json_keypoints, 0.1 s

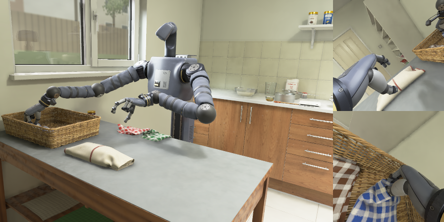R 736 -400 57, 1 -15 -99, 97 -25 5, 0, tips 14 37 126, 25 50 126, 6 53 126, -10 43 56, -22 42 51. L 492 67 172, 63 -13 -77, -75 15 -64, 72, tips 15 -4 125, 24 -90 125, 6 -90 126, -10 -40 66, -22 -40 59. Base. Camera 1272 1048 463, -74 -64 -21, -66 75 4
{"right": {"points": [734.0, -382.2, 175.9, 726.0, -397.6, 56.8, 745.4, -402.7, 57.8], "thumb": [14.3, 37.1, 125.8], "index": [24.8, 50.4, 125.8], "middle": [6.0, 52.8, 126.4], "ring": [-10.0, 43.3, 55.7], "little": [-21.8, 41.7, 50.9]}, "left": {"points": [416.9, 82.0, 263.8, 457.7, 73.9, 142.2, 526.7, 60.1, 200.8], "thumb": [15.1, -3.5, 124.7], "index": [24.0, -90.1, 125.4], "middle": [6.2, -90.2, 125.6], "ring": [-9.9, -40.1, 65.8], "little": [-21.7, -39.5, 59.2]}, "base": [0.0, 0.0, 0.000]}

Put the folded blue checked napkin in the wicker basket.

{"right": {"points": [728.8, -387.2, 173.8, 726.6, -400.0, 54.1, 746.3, -402.6, 55.7], "thumb": [20.7, 81.7, 101.1], "index": [16.7, 28.7, 114.5], "middle": [4.6, 33.3, 114.2], "ring": [-10.4, 42.9, 55.6], "little": [-21.4, 41.6, 51.1]}, "left": {"points": [417.0, 82.0, 263.7, 457.6, 73.9, 142.0, 526.9, 60.1, 200.8], "thumb": [15.1, -3.6, 124.7], "middle": [6.2, -90.1, 125.6], "ring": [-9.9, -40.0, 65.8], "little": [-21.1, -39.7, 59.5]}, "base": [0.0, 0.0, 0.001]}
